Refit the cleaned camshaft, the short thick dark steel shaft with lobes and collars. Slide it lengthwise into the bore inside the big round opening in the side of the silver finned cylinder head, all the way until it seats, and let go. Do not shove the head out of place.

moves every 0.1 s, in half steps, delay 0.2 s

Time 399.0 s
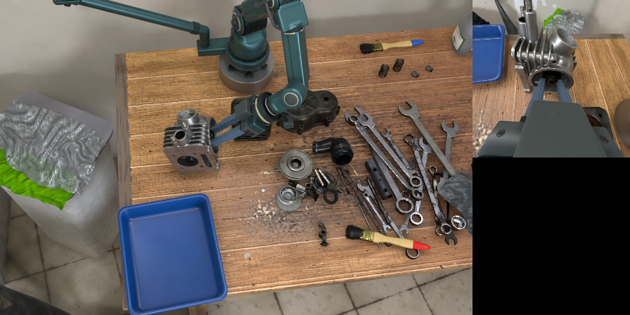C560 R499776423430572501502501600025

R496500501499500508500
R496502501501500510500
R497502500501500513500
R497502500502500511500
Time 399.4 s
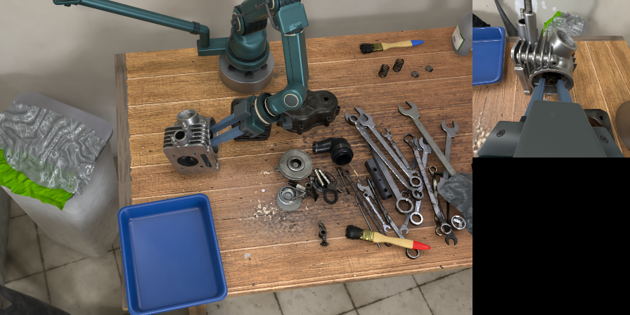C560 R499776423428570501502501600025

R498502501501500510500
hold
R500500500
hold
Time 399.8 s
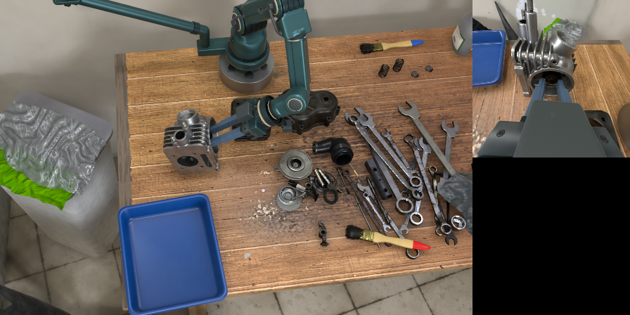C560 R498777423425566501502500600024

hold
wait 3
R500500500500500503500
R500500500500500506500
R500500500501500507500
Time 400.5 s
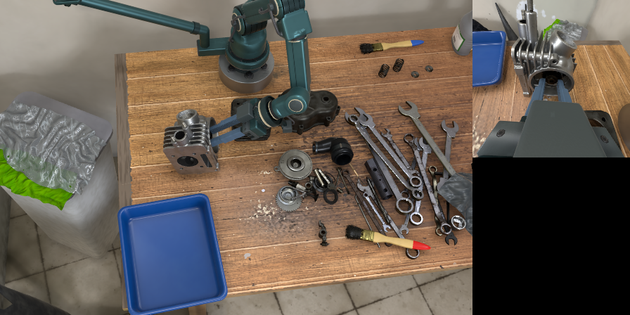C560 R498777423424565501502500600024

R500500500499500508500
R500500500501500510500
R500502500501500510500
hold
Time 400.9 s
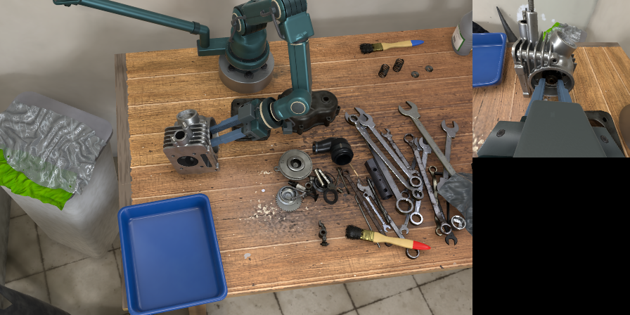C560 R498777423421562501502501600024

R500502500501500507500
hold
hold
hold
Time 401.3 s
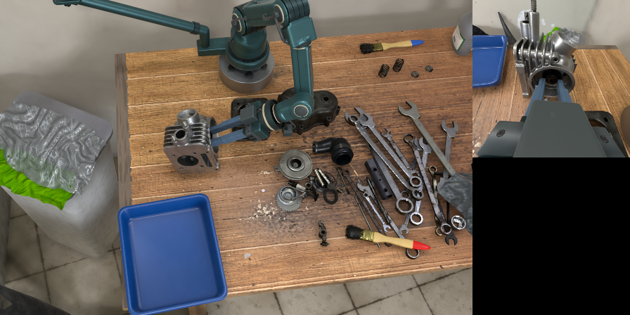C560 R498777423418558501502500600024

R500500500498498501500
hold
hold
R500500500500500500500
hold
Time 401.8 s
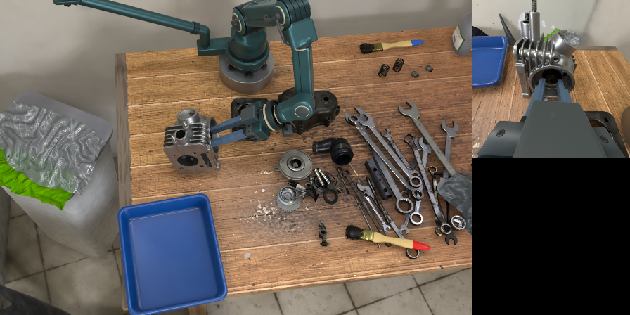C560 R498777423418557501501500600024

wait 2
R500500500500500503500
R500500500500500506500
R500500500501500507500
R500500500501500510500
R498500501501500510500
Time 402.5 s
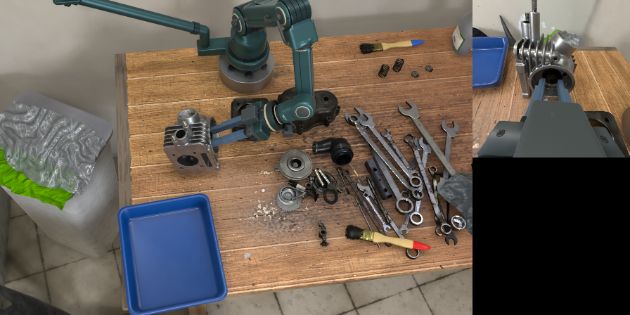C560 R498777423417556501501501600024

hold
hold
R500500500500500503500
hold
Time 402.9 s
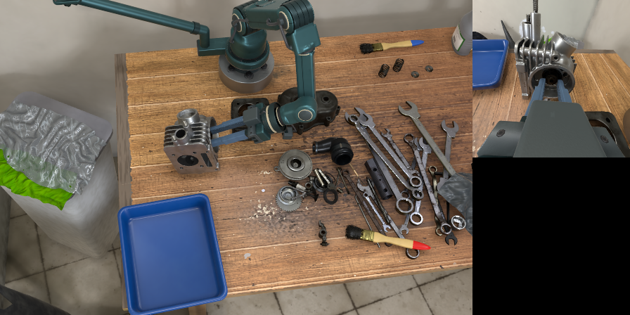C560 R498777423414552501501500600024

hold
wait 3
R500500500501500502500
R500500500501498504500
R501500502500498506500
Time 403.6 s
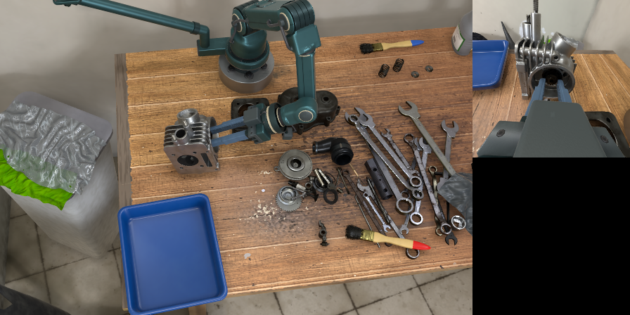C560 R498777423414551501501500600024

R500500503499498508500
R500500503499500508500
hold
R500500500
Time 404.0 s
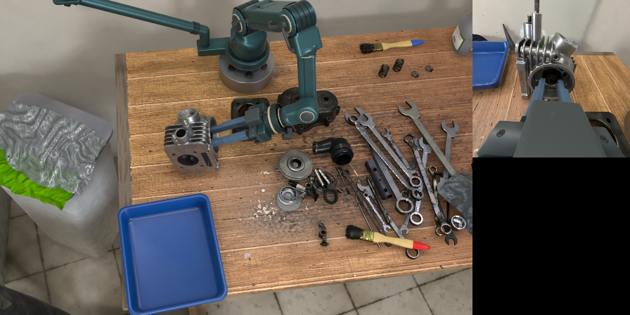C560 R498777423412548500500500600024

R500500500500500503500
hold
hold
hold
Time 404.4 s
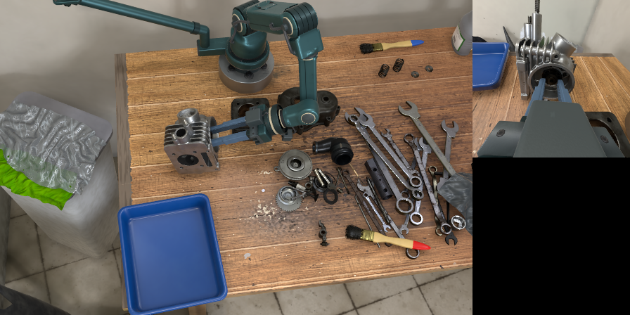C560 R498777423411546500500500600024

hold
hold
hold
R497500500
R497502500
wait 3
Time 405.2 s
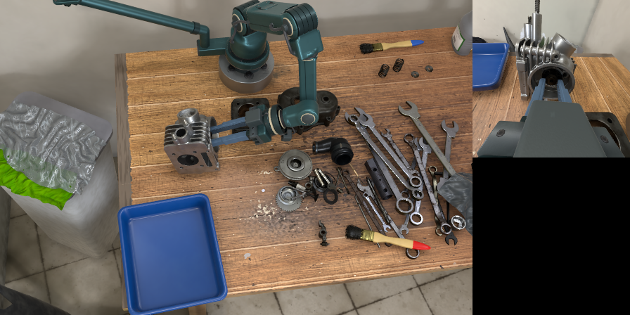C560 R498778423411546500500500600024

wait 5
R498502501
hold
R497504500
R496504501
R494504500
R493504501
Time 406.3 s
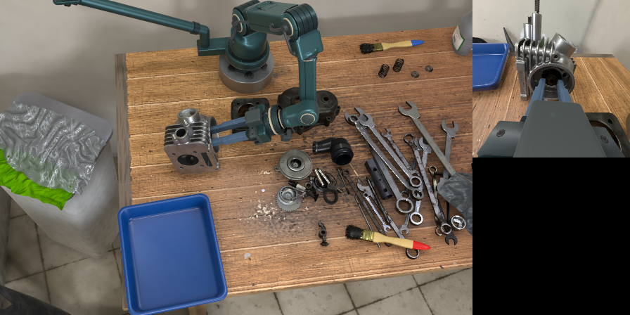C560 R497778423411545500500500600024

R493504501
hold
hold
R493504501
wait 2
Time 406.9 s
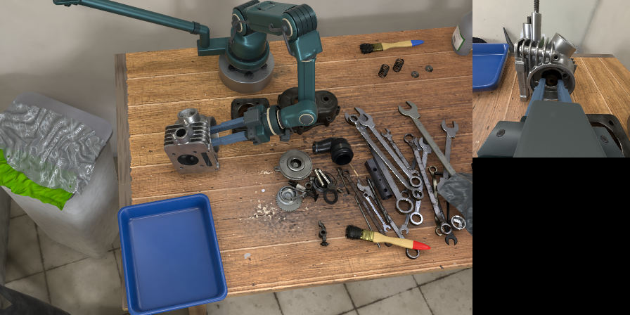C560 R497778423411545500500500600024

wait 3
R496504501
hold
hold
R496504501501500502500
hold
R494506500500500503500
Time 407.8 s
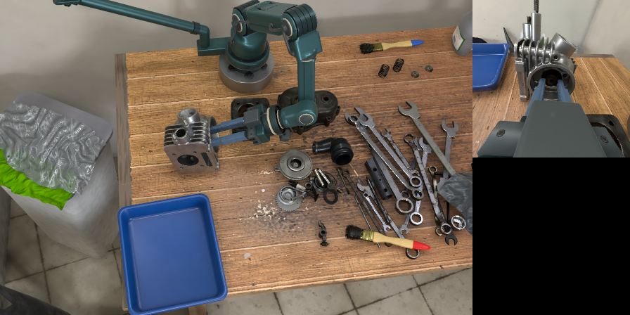C560 R497778423411545500500500600024

hold
R493506501500500503500
hold
R492506499500500503500
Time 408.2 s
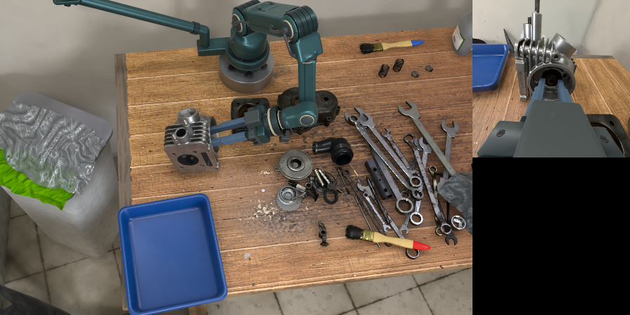C560 R497778423410543500500500600024

R490506501
hold
R490506501
R490506501
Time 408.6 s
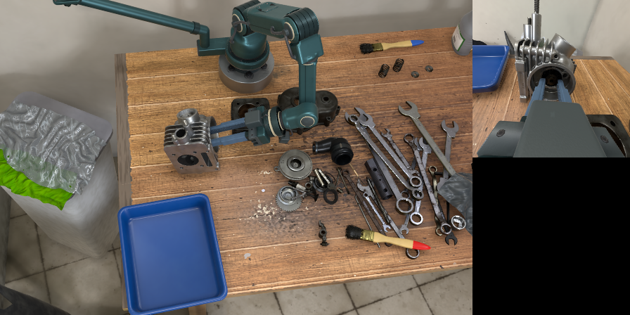C560 R497778423409541500500500600024

R490506501
hold
hold
hold
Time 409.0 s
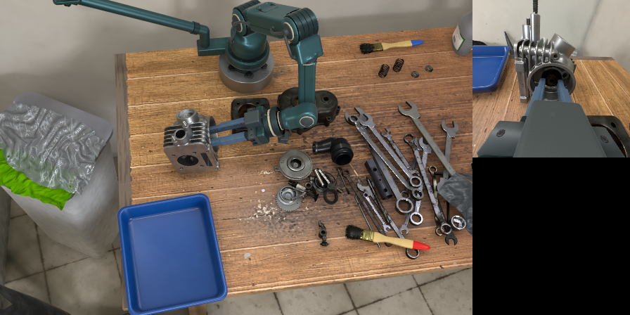C560 R496778423409541500500500600024

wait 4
R490508501500502497510
R490508501500502497505
hold
R500500500500500500500
R500500500502500499500
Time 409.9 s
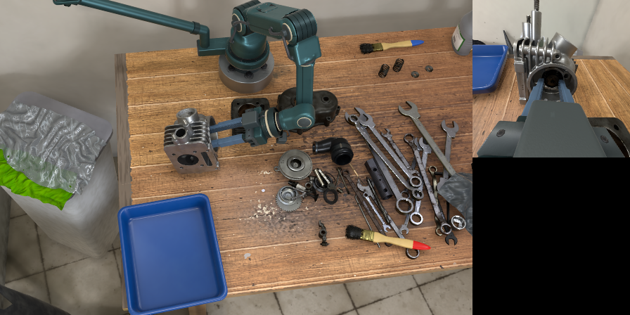C560 R495779423409542500500500600030

R501500502500500497500
R501498502499502490500
R501496502500502482500
R500496500499502472503
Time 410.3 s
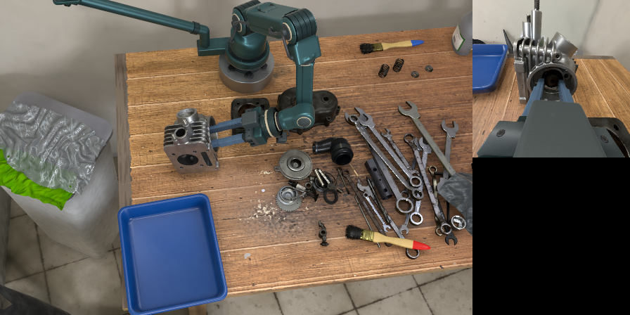C560 R495779423410543500500500600029

R502496499501502465500
R503496500498502462500
R503494500500504463500
R503494500499502469500
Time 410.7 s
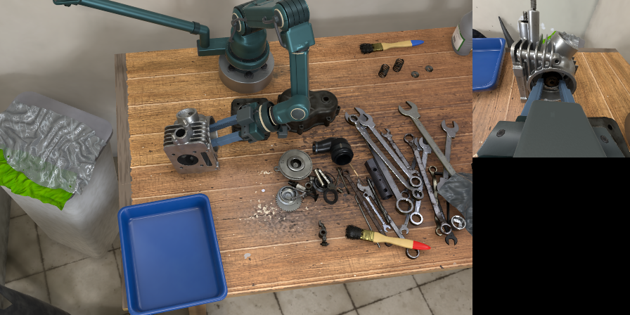C560 R495778423418557501502500600032

R503496500500502476500
hold
hold
hold
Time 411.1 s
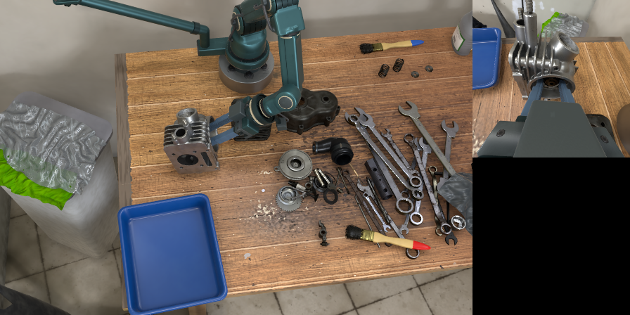C560 R496777423428570502503500600032

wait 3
R500498500500500497500
R500498500499500496500
R500498500499500493500
hold
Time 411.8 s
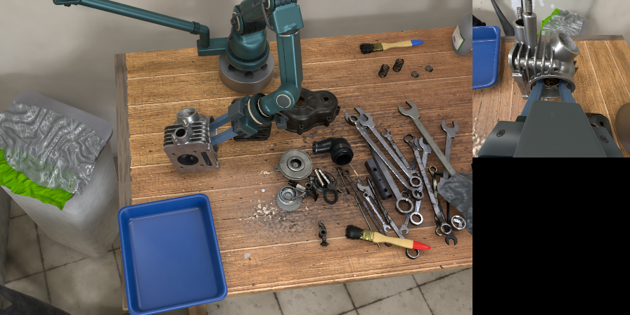C560 R496777423431572503503500600032

hold
hold
hold
R500500500499500498484
hold
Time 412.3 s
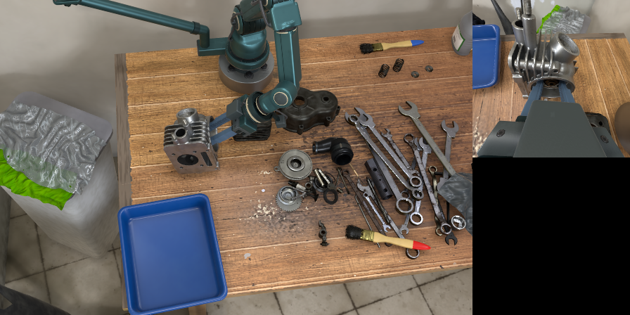C560 R496777423433574502503500600032

hold
hold
R500500500500500500490
hold
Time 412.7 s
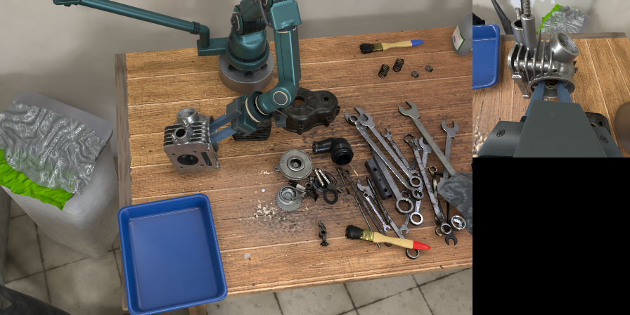C560 R496777423433574502503500600024

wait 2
R503500500
R503500500501498502500
R504500499501496504500
R504500499500496506500
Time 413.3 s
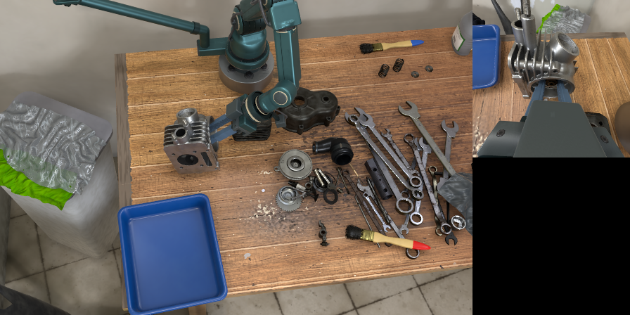C560 R496777423433574502503500600024

R503500500498496507500
R503500500498496507500
hold
hold
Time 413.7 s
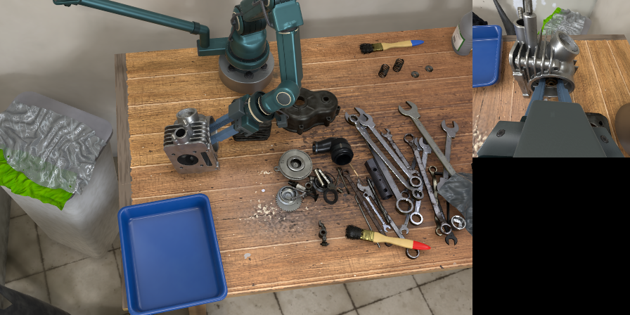C560 R496777423431572501501500600024

hold
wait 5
R498500501
R497500503500498503500
R494500502
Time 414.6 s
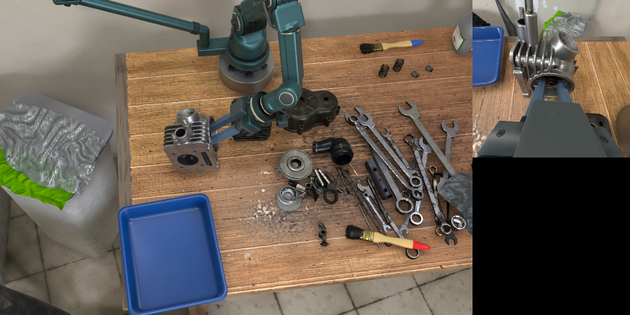C560 R497777423429571499500501600024

R493500501
hold
R496500501
hold
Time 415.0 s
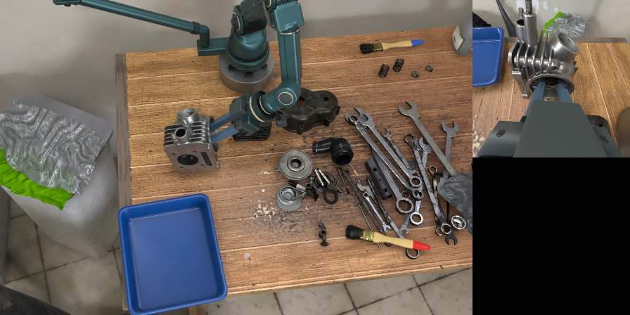C560 R496777424429570499499501600024

hold
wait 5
R500498500500502500510
R500498500500502500506
hold
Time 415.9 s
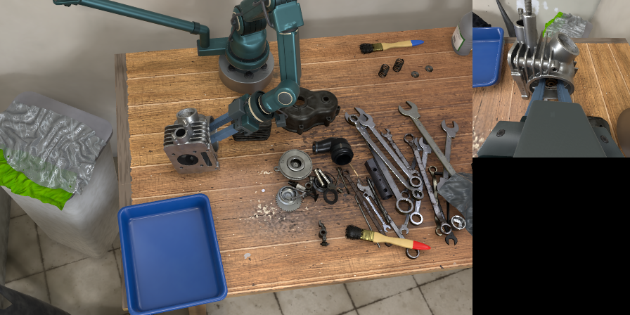C560 R495777424429570498499501600024

hold
R502500499
R506500500
R513498499
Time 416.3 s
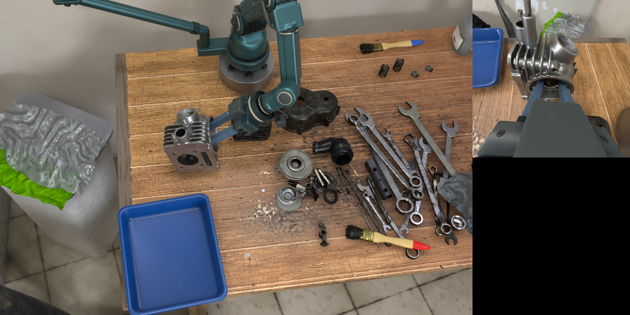C560 R495777424429570499500501600030

R518498500
R518498500
R513498499
R507498499
